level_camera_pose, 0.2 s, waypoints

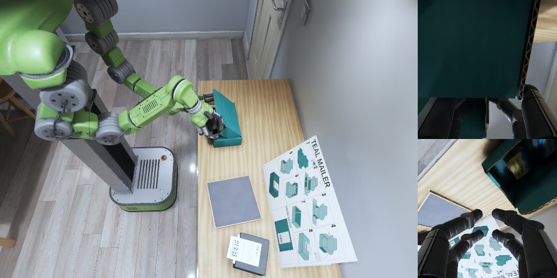R 21 814 523, 48 87 -10, 51 -19 84, 13, tips 18 -14 146, 18 15 147, -18 15 146, -18 -14 146. L 66 923 764, 98 9 17, -18 4 98, 0, tips 18 6 145, 18 -7 146, -18 -7 147, -18 6 146. Base. Camera 1867, 0 86 51, 100 1 0
R505703381548587490551481584013t500500500i500500500m500500500r500500500 L516731441598509517482504598000t500500500i500500500m500500500r500500500 B500500500

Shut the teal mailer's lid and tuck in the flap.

R507700381541591492564478574013 L517731441598510518481504598000t500486493i500520490m500523488r500474485
